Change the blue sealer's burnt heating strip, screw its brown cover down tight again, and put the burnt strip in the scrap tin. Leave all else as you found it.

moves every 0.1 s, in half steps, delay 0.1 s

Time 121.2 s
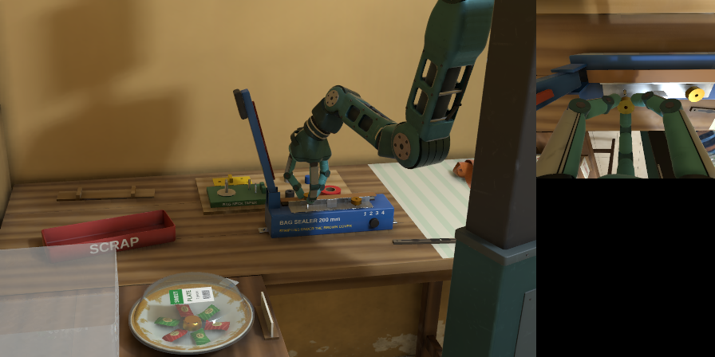C524 R522685656500600500594500466020t500483652i516509652m483510652e571628592

hold
hold
R500500500500498500500
R500500500
hold
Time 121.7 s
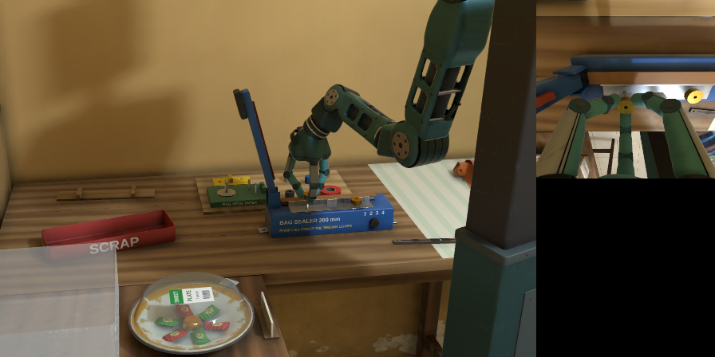C524 R522684657500600500594500467020t500483652i516509652m483510652e570628593

R499506501
R497520503
R497528503
R499528501
R500520500
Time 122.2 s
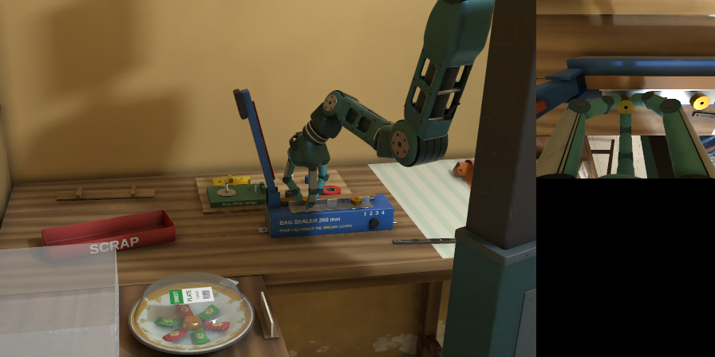C524 R521688657500600500594500467020t500483652i516509652m483510652e570628593

hold
R501502499t500512494i484492491m516491491
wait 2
Rt500506497i492496496m508495496
Rt500501500i500500501m500500501
Rt500499500i501501500m499500500
Rt500499500i501501500m499501500
Rt500498499i502501499m498501499
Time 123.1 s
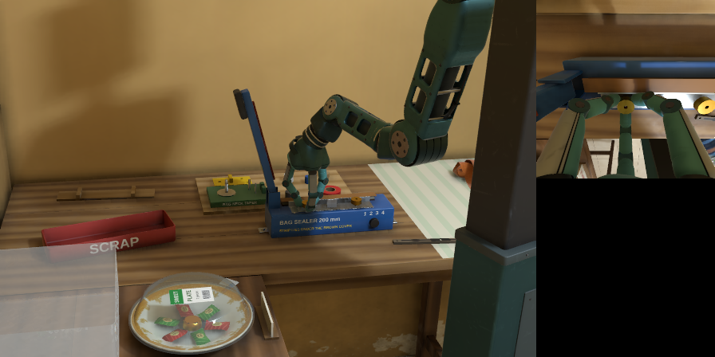C524 R521690657500600500594500467023t500481652i517510652m482510652e570628593

Rt500498500i503501500m497501500
Rt500498500
Ri503502501m499500500
R499490501
R499472501i503502501
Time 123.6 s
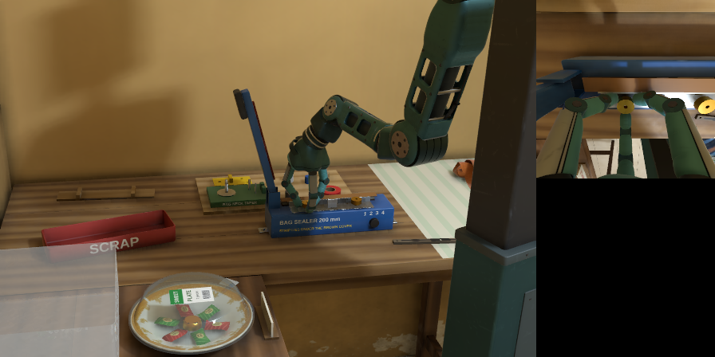C524 R522690657500600500594500467027t500478652i518511651m480511652e570628593

R500458500506500503500t500499500i501501500
R501452493514500503500
R501454487521500504500t500498500
R504464484528500505500m499500500
R504476484533500507500
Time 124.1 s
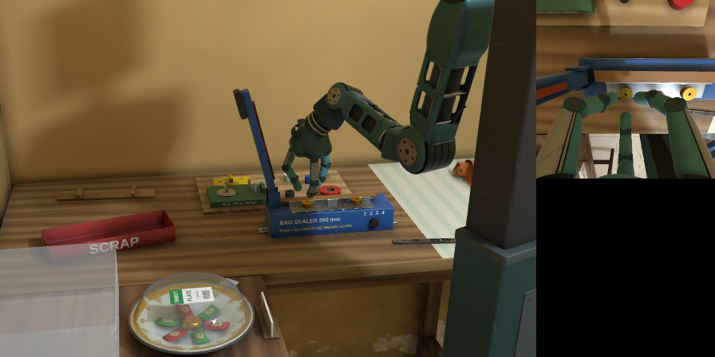C524 R522680656498600510594505467029t500477652i520512652m480511652e573629588

R503490486534500505500i500500501m499500501
R501500487533500507500
R503504486533500507500
R503504489530500507500
R503504491523500505500
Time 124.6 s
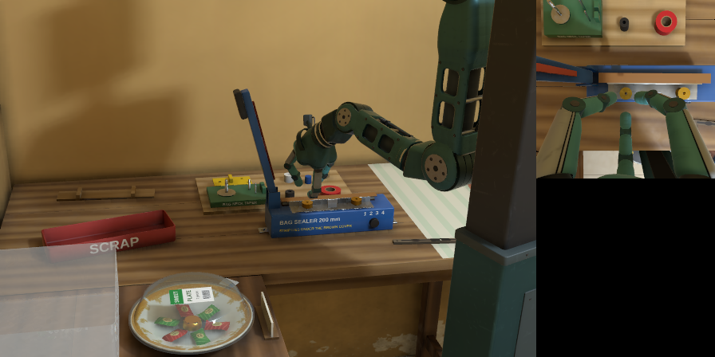C524 R522677653493592539594520471031t500476652i521512653m479512653e582631572

R501502496514500503500
R500502497507500501500
R499502499504500501500
hold
R500500500
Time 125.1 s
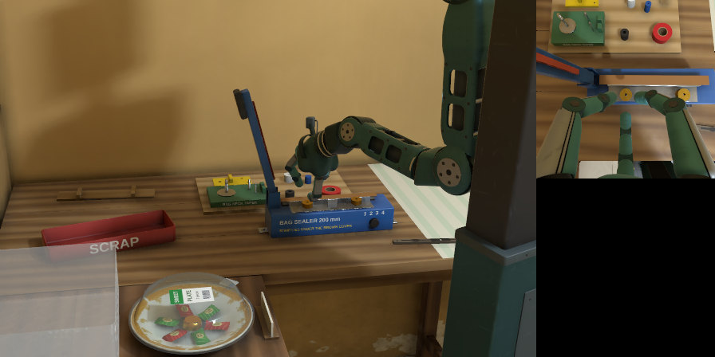C524 R522678652490586551593526474031t500476652i520512653m479512653e586630567

hold
hold
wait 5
R500510508t500505500i495497500m505497500
R497520517
R496524521i495497500m505497500
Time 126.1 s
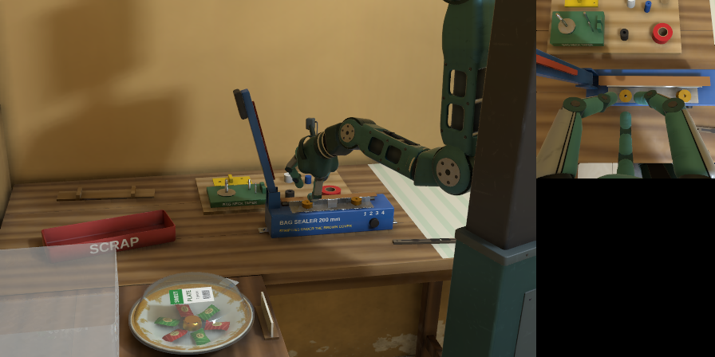C524 R522679653490586551593526474027t500478652i519511653m481511653e586630568

R496524518t500505500i495497499m505497499
R497514511
Rt500504498i494496497m506496497
Rt500512494i483490490m517490490
Rt500503499i497498499m503498499
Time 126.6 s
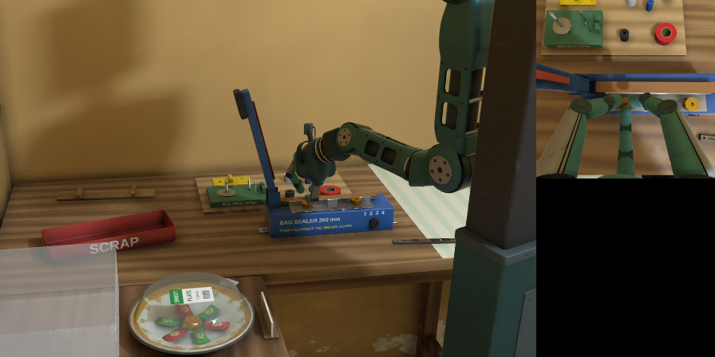C524 R522683656490586551593526474011t500485651i511506651m489507651e584631570

R499504501t500508497i491495495m509495495
R482518507t500507497i491495494m509495494
R471530516t500496503i506503503m495503503
R488522530
R516508535
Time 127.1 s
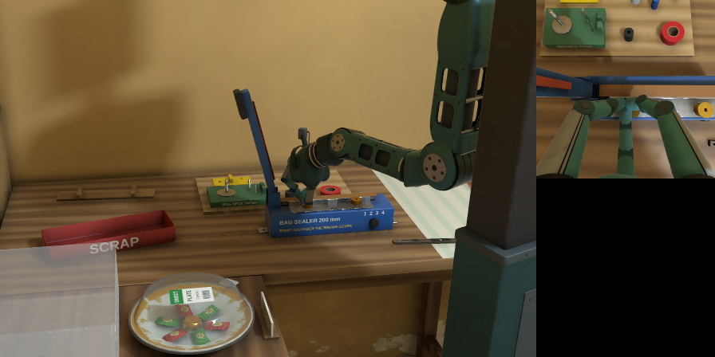C524 R518687659490586551593526474002t500490651i508505650m493504649e581631573

R537504514m494504504
R541504484m493504504
R518504462m492505505
R488504458m490506505
R467504482m489506505
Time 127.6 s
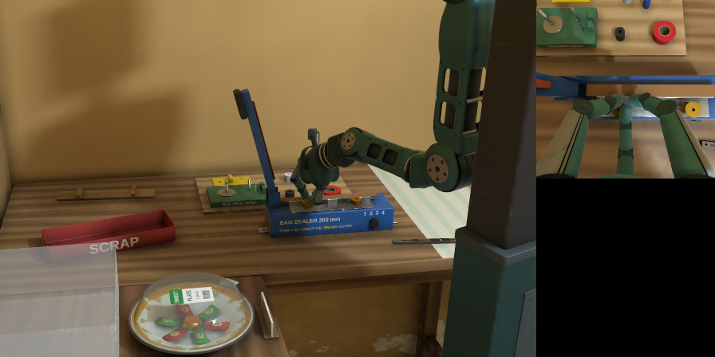C524 R524687659490585551593526474008t500486653i513507652m493504650e583631571

R461506512m488507505
R481506534m487507506
R512508539m488507506
R537510516m487507506
R542510485
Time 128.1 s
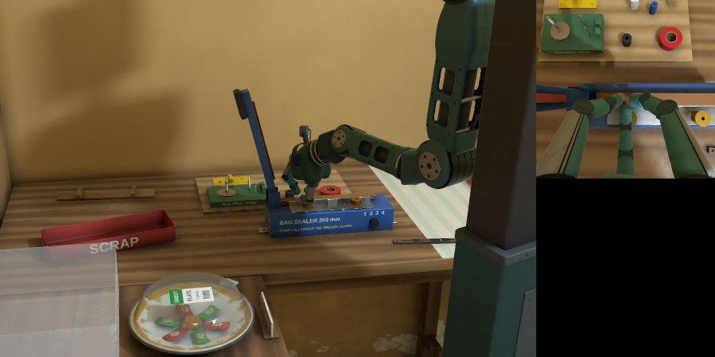C524 R519686662490585551593527474010t500486653i513507652m490506651e580631575

R521510462m487508505
R491510455m485509506
R466510478
R461510509m484509506
R482510533m483510506
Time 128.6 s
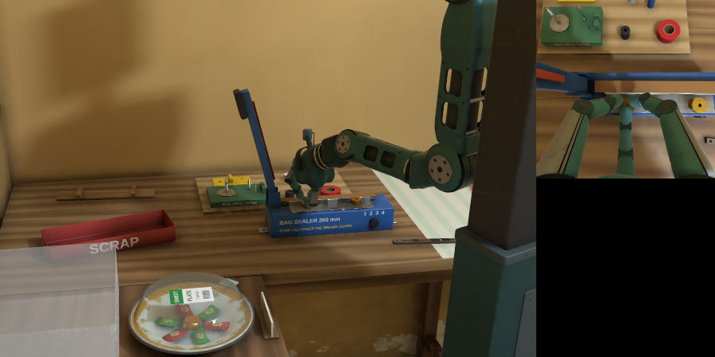C524 R520686657490585552593527474010t500486653i513507652m490506651e583631571

R512512539
R536512515m484509506
R542514485
R521514462
R492512456m483510507
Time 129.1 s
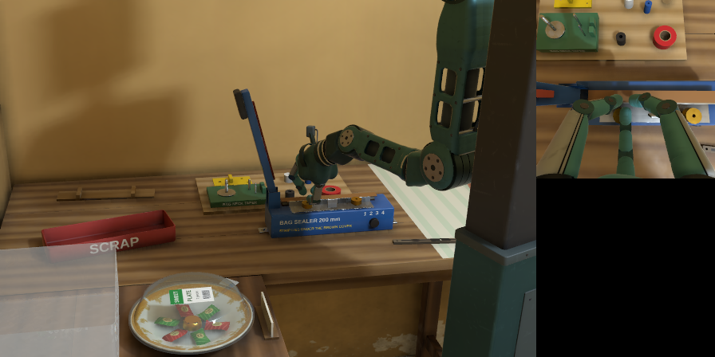C524 R523686661490585551593527474011t500486653i513507652m489506651e582631573

R467512476
R459512508
R482512533m482510507
R513514538
R536516515
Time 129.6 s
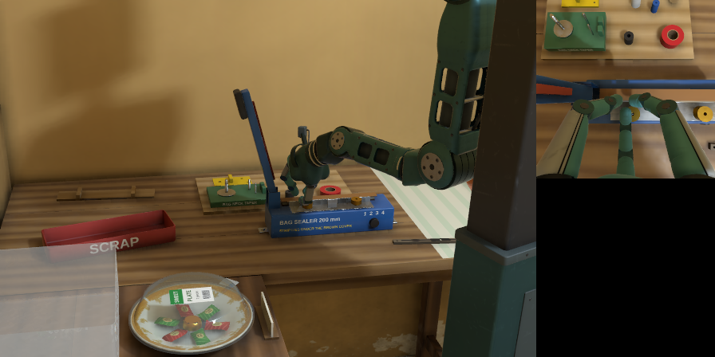C524 R518686660490585551593527474012t500486653i513507652m488507652e580631575

R542516485
R521516462
R491514455m481511507
R467512476
R460512506m480512507
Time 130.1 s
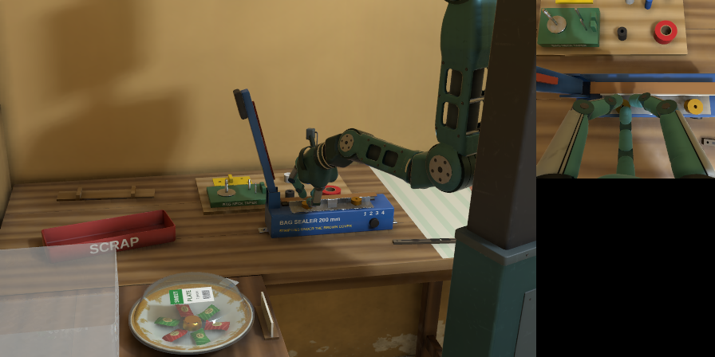C524 R522686657490585552593527474011t500486653i513507652m489506652e583631571

R481514531
R512516537m481511506
R536516515m481511506
R542518485
R521516462
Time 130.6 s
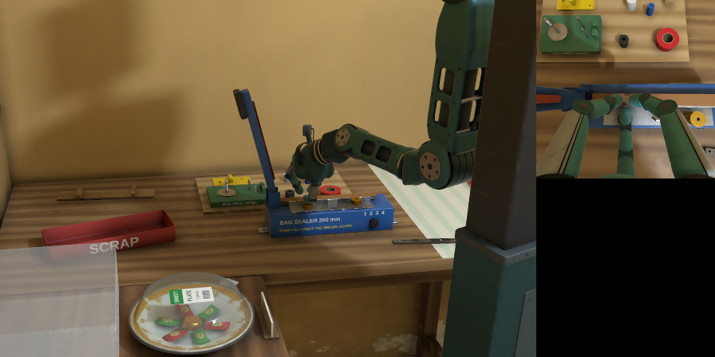C524 R522686662490585552593527474012t500486653i513507652m488507652e580631575

R492514453
R467514476
R462514508
R483516531
R512516537m481511506
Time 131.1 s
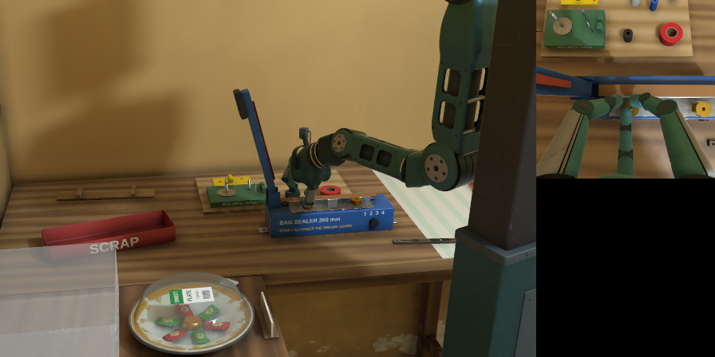C524 R518686659490585552593527474012t500486653i513507652m487507652e581631573

R536518515
R542518485
R521518462
R492516456
R469514475
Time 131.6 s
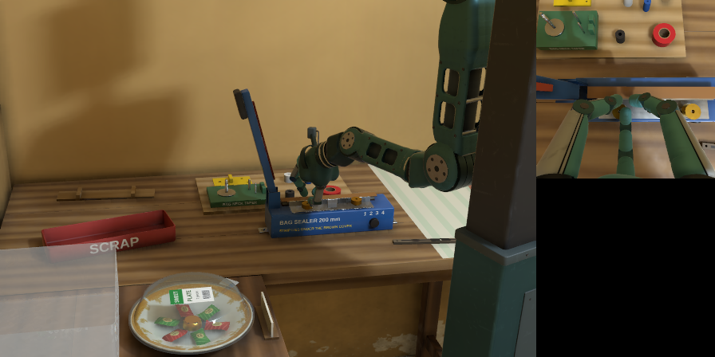C524 R523686658490585552593527474011t500486653i513507652m488507652e583631571

R460514506m480512507
R482514530
R512516537
R536516515
R542518485
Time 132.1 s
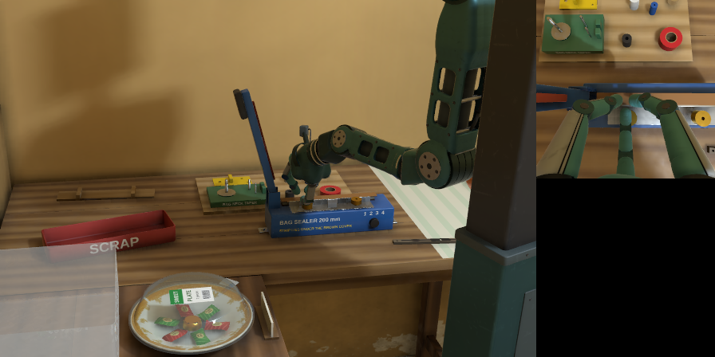C524 R520686662490585551593527474013t500486653i513507652m486508653e580631575

R522518463
R494516455
R471514475
R462514505
R479514530m479512507
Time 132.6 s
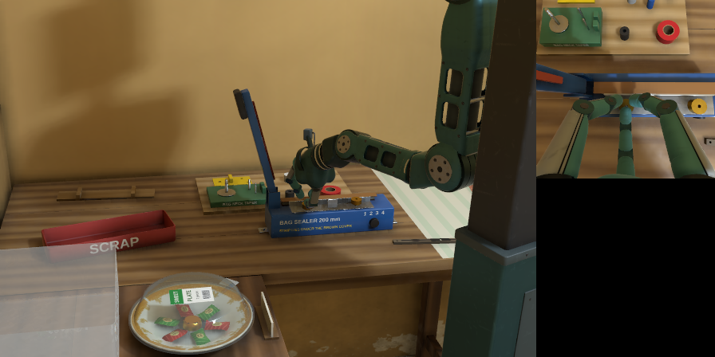C524 R521686657490585552593527474011t500486653i513507652m489507652e583631571

R509516537
R534518519
R544520492
R524520467m483510506
R495516456m482510506
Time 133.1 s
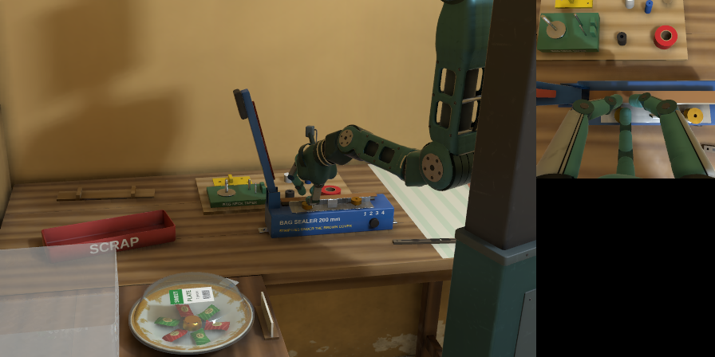C524 R523686661490585551593527474012t500486653i513507652m488507653e582631573

R471514475
R462514505m479512507
R481514529
R509516537
R533518521
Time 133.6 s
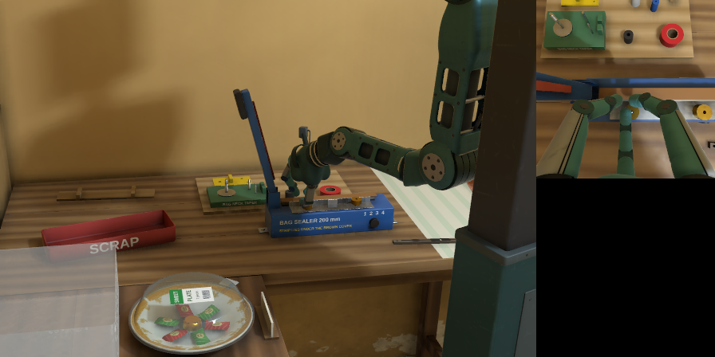C524 R519686660490585551593527474014t500486653i513507652m485509653e581631574

R542516494
R524502476m484510506
R495484470
R486486478
Rm490506502
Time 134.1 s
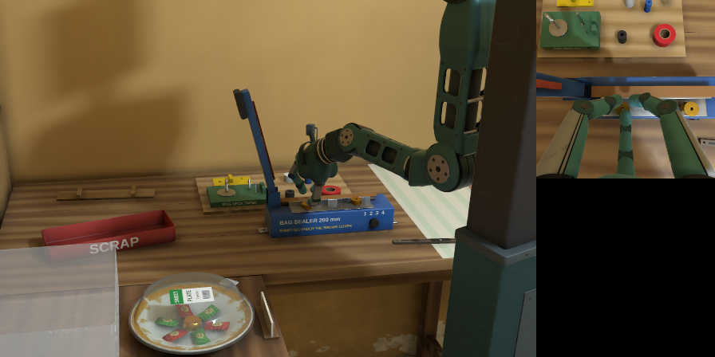C524 R522684658490585551593527474020t500486653i513507652m478513657e583631571

R497502497m496502500
Rm499501500
R506500500m501499499
R527492501m503498499
R551486505m506496498
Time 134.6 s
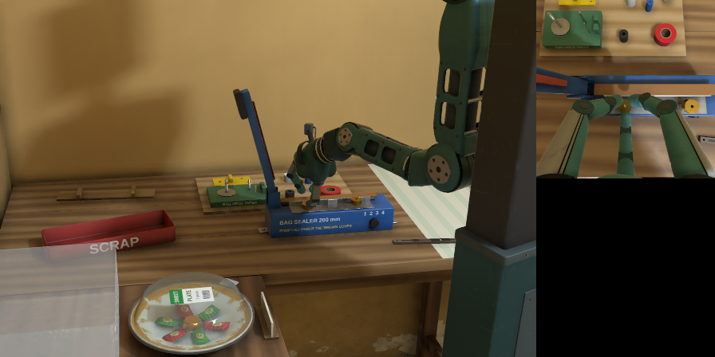C524 R522683657490586551593526474021t500486653i513507652m477514657e583631571

R575488506m509495497
R592494511m508495497
R596506516
R589512520m503498498
R554510513
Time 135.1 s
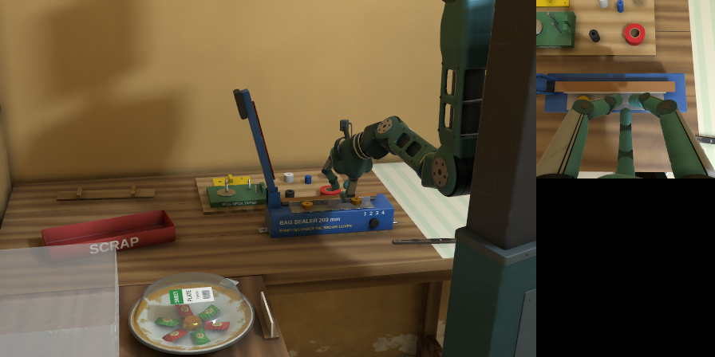C524 R544682660490586551593527474013t500486653i513507652m486508653e584630563

R518502507
hold
hold
R489518509
R483534520
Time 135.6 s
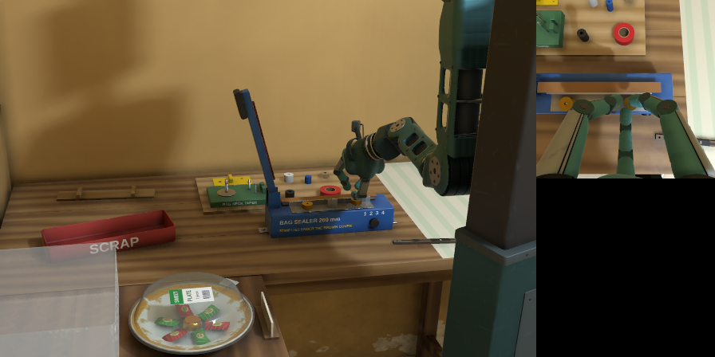C524 R549683662490585551593526474012t500486653i513507652m487507652e583630563

R499526533
R522510535
R537506514m496503503
R541506487m494503504
R516506463m493504504
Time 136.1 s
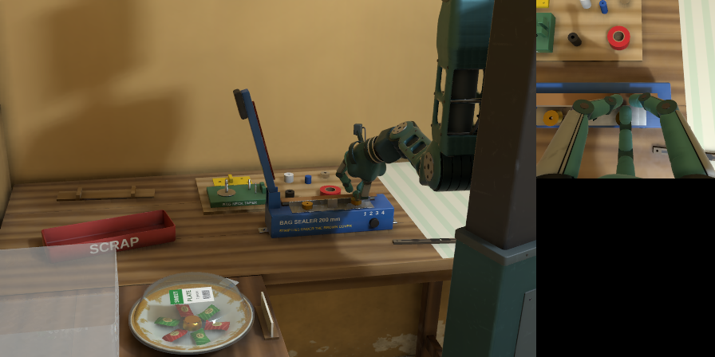C524 R551687667490585551593526474009t500486653i513507652m492505650e581631569

R487504459m491505505
R464506479m490506506
R459506511m489506506
R482506533m488507506
R512508539m487507506
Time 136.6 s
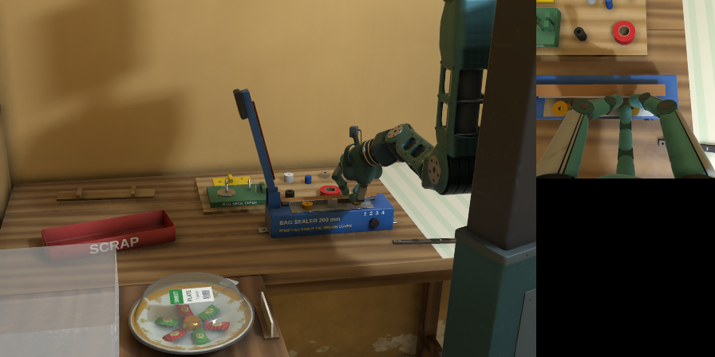C524 R548686664491585552593526474009t500486653i513507652m492505651e583630565

R534508516m487507505
R541510487m486508506
R518510462
R488508455m485509506
R466510478m484509506
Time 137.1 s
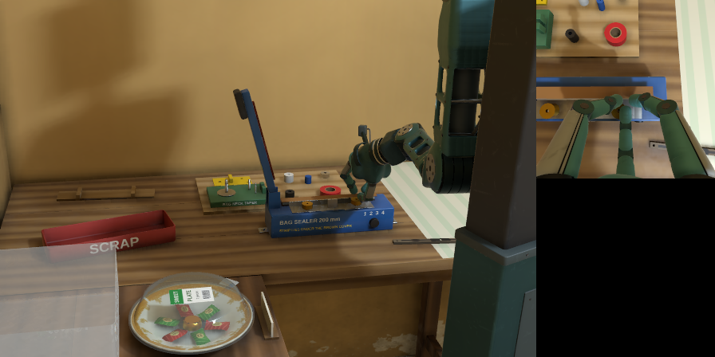C524 R553686664490585552593526474009t500486653i513507652m491505651e582630565

R461510509m483510506
R481510531
R510512538m483510506
R534514516m484509506
R541512487
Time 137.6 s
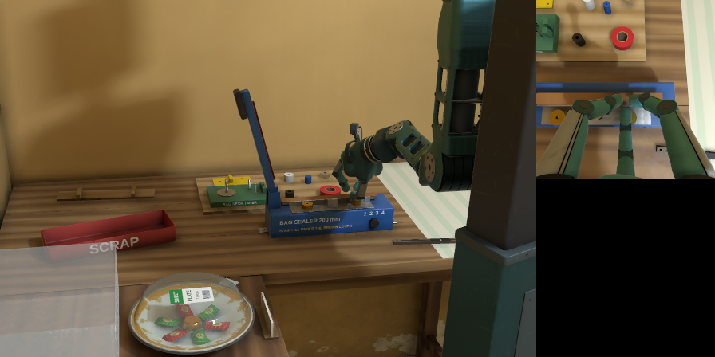C524 R550686668490585551593526474011t500486653i513507652m488507651e582631569

R518512462m484509507
R489512456m483510507
R466512478m482510507
R459512508
R479512530m481511507
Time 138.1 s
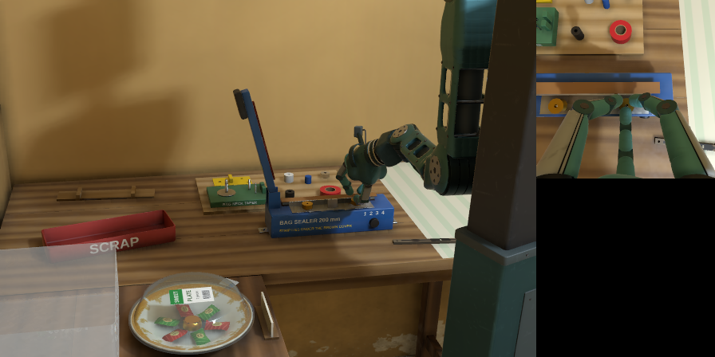C524 R551686662491585552593526474011t500486653i513507652m489506651e582630564

R509514537
R534516516
R542516488
R519514463m482510507
R489514456
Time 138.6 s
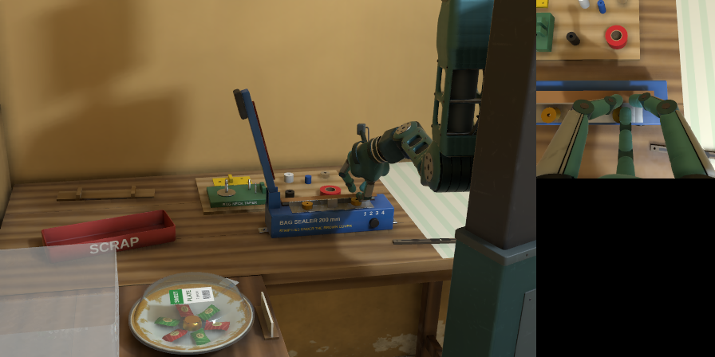C524 R553686666490585552593527474011t500486653i513507652m489506652e581630568

R464514476m481511507
R458514506m480512507
R479514530
R509514537
R534516516m481511507
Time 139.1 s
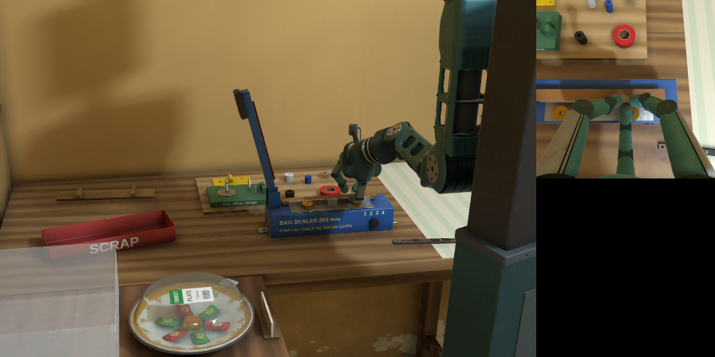C524 R548686666490585552593526474012t500486653i513507652m488507652e582630567

R542516488
R519516463
R489514456m479512507
R464514476
R458514506
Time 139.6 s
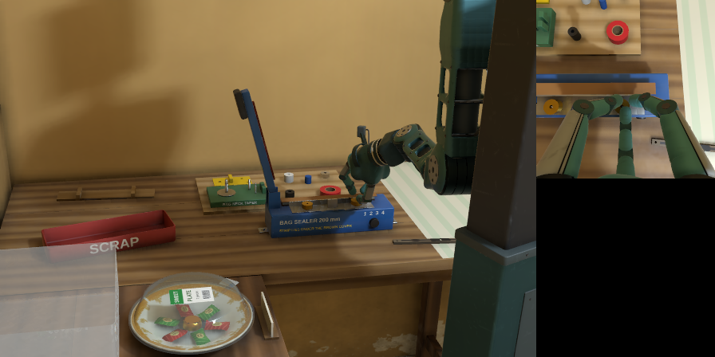C524 R552686662491585552593526474011t500486653i513507652m489506652e582630564

R479516530
R509516537m479512506
R533516515
R541518487
R519518463
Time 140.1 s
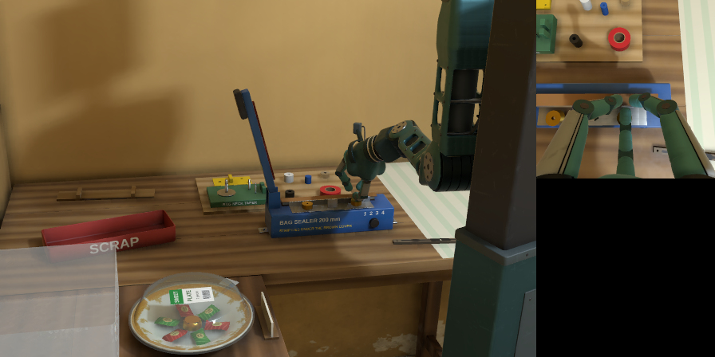C524 R552686667490585552593527474012t500486653i513507652m487507652e581631569

R491516455
R466514475
R458514506
R481516531
R510516538
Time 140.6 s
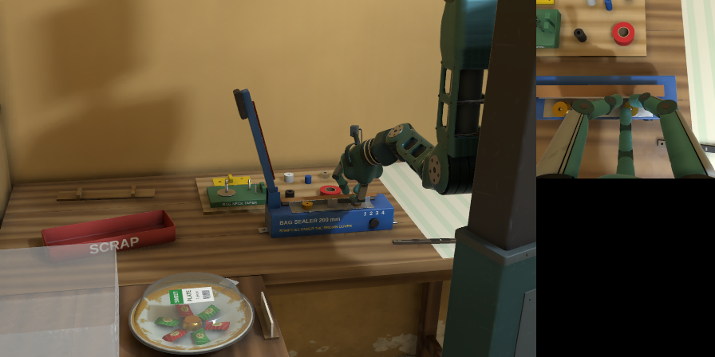C524 R549686663491585552593526474012t500486653i513507652m487508652e583630565

R534516516
R541516487
R521516462
R492516453
R467514474
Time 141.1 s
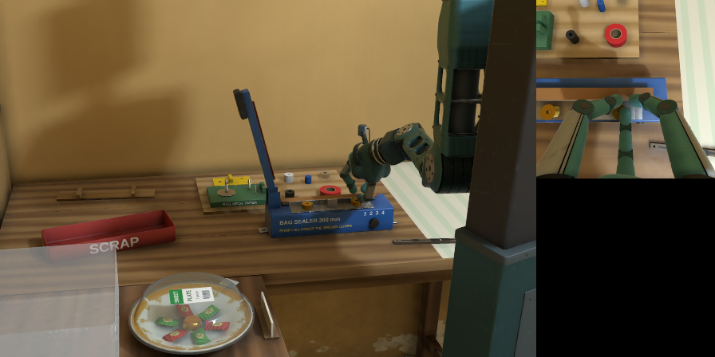C524 R553686664490585552593527474011t500486653i513507652m488507652e582630566

R458514503
R478514529m479512507
R508516538
R531518519
R542520494m483510506
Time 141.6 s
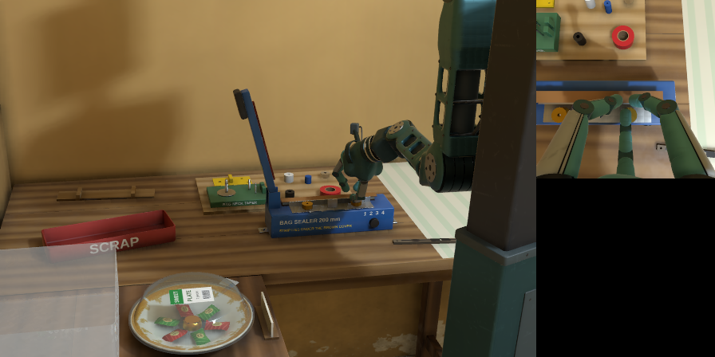C524 R549686666490585551593526474014t500486653i513507652m485509653e582631569

R522518469m483510506
R494516458
R467514474
R459514502
R479514527m479512507
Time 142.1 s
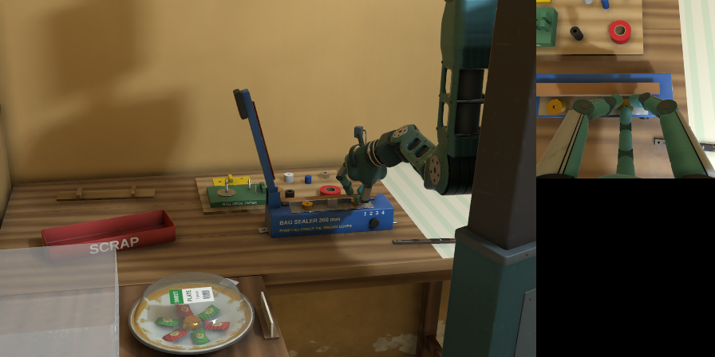C524 R550686663491585552593526474012t500486653i513507652m488507652e582630564

R508514538
R531518522
R541516495
R519500477m483510506
R491484472
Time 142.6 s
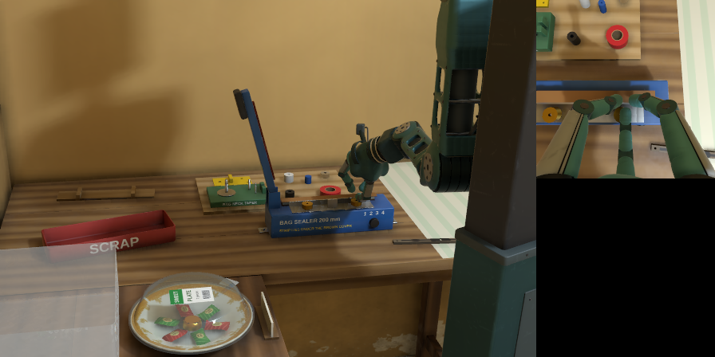C524 R553686666490585551593527474012t500486653i513507652m487508653e581631568

R483484478
R491494489m490506503
Rm496502501
Rm506497498
Rm514492495
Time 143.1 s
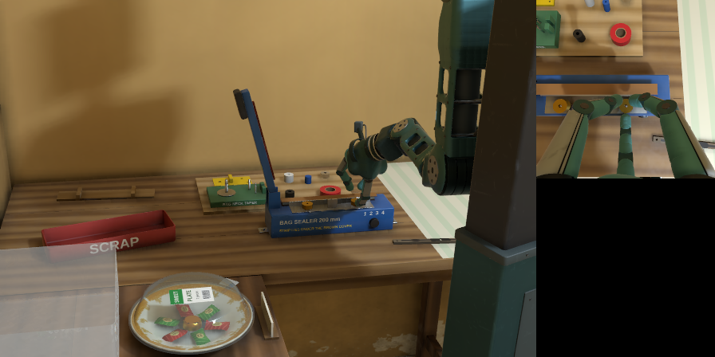C524 R551683663491586551593526474024t500486653i513507652m472516659e582630564

Rm514492494
Rm513493495
R499488501t500494499i505503500m508495494
R499474501t500489500i510505500m495503498
R500472500t500488500i510506500m490506500
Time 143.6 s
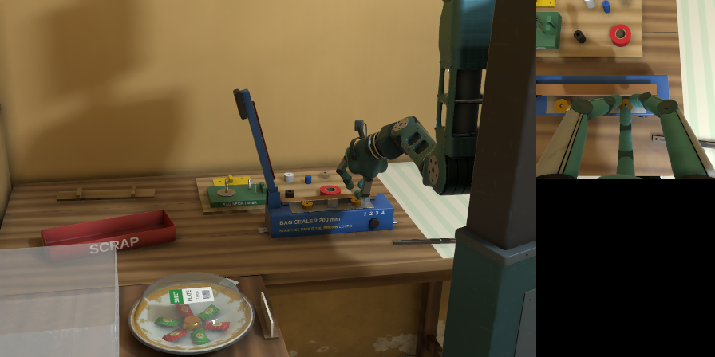C524 R551682663490585551593526474016t500483652i514508652m487508652e582630564

hold
R501496499
hold
hold
Rt500497501i503502501m497502501
Rt500483504i515508504m485508504
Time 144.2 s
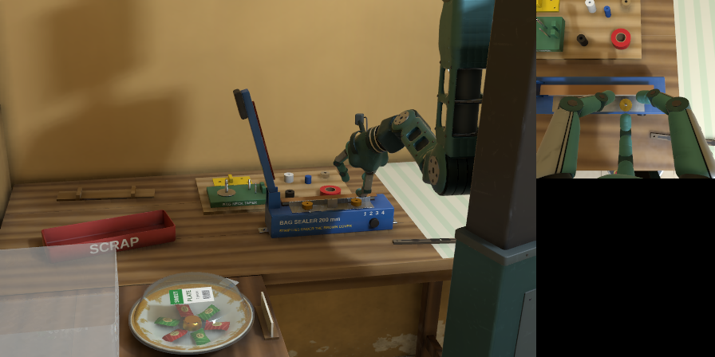C524 R551679663490586551593526474037t500473653i523513652m477513652e582630563

Rt500466504i532519504m468518504
Rt500450500i543525500m457525500
Rt500460496i537521496m463521496
Rt500474495
Rt500489497
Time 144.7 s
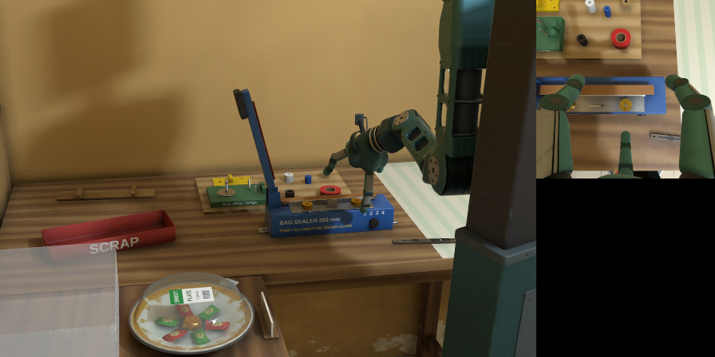C524 R551679663490586551593526474130t500425655i563536656m437537656e582630563

hold
hold
Rt500501500
Rt500505500i498499500m501499500
R508504497496500499500t500511500i493496500m506496500
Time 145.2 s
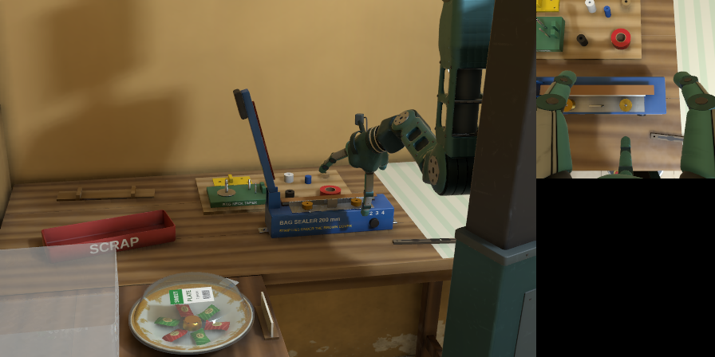C524 R551679663490586551593526474148t500415653i572542652m428542653e582630563

R521508493493500499500t500512500i489494500m510494500
R531512488490500499500t500510500i490494500m510494500
R535514487489500497500t500507500i490494500m509495500
R539516485487500496500t500505500i490494500m510494500
R546518484486500497500t500505500i490494500m510494500
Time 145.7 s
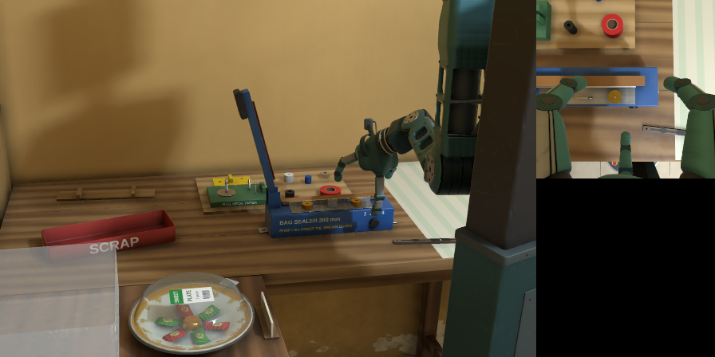C524 R557681660491589545593523472124t500429653i560535652m439535653e581630563

R551518482486500497500t500506500i490494500m510494500
R551518482484500496500t500507500i490494500m510494500
R551520482484500496500t500508500i490494500m510494500
R549520481483500497500t500508500i490494499m510494500
R549520481483500497500t500509500i490494494m510494496
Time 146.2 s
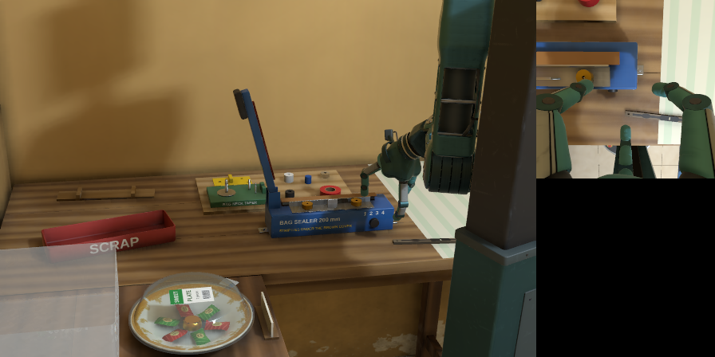C524 R571687654494595531594516470091t500440653i544525652m455526653e579630566

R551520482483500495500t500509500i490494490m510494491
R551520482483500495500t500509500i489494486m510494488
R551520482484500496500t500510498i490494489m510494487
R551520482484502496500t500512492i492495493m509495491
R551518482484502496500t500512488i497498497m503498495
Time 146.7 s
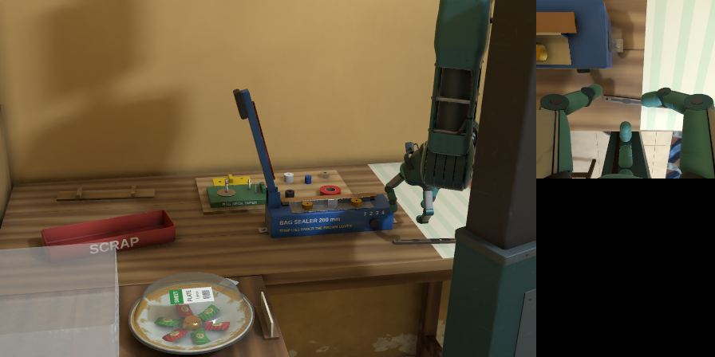C524 R585693649496598517594509468056t500454652i527516638m472516639e580631571

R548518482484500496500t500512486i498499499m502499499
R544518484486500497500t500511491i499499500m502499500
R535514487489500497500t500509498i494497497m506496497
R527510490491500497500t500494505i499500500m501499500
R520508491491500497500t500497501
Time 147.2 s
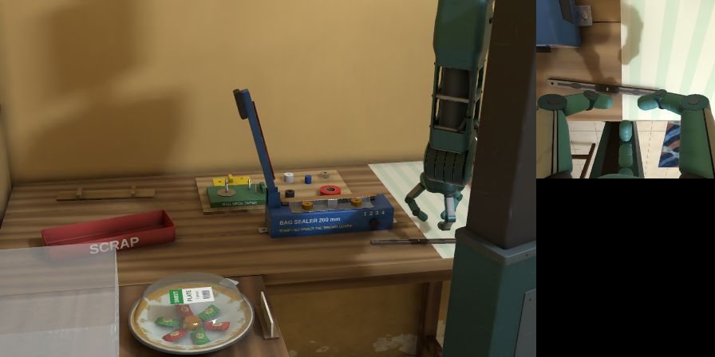C524 R596697644499600506594503467039t500471638i523514636m476514636e583631577

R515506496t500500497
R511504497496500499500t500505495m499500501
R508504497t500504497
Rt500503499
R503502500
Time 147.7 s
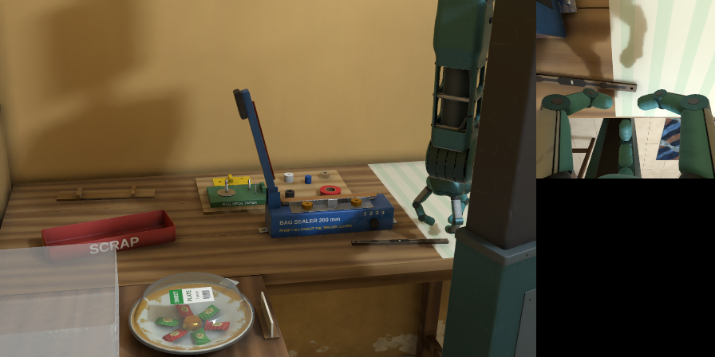C524 R600699643500600501594500467039t500471637i523514636m476514637e584630580

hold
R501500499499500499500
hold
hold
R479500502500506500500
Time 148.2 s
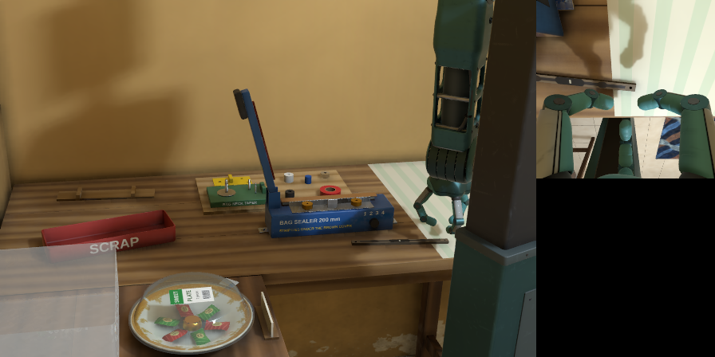C524 R600699642500600500594500467038t500473636i524514636m476514637e584630580

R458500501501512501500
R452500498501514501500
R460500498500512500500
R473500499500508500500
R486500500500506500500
